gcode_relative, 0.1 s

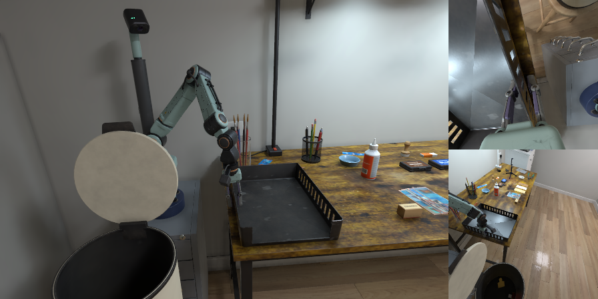R 273 -237 30, 7 1 -100, -100 0 -7, 18. Camera 220 -900 458, 4 93 -36, 100 -6 -4

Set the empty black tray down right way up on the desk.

G91 G1 X0.0 Y0.0 Z0.0 A0.0 B0.0 C0.0 S28.0
